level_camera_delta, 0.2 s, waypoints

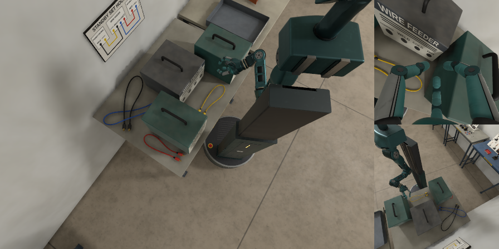R 189 1036 688, -63 65 41, 52 -3 85, 34, tips 0 -26 152, 22 13 152, -22 13 152. Base. Camera 2102, -3 96 29, 100 3 0

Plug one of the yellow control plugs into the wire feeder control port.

R480522480506481500500i500500500m500500500 B500500500
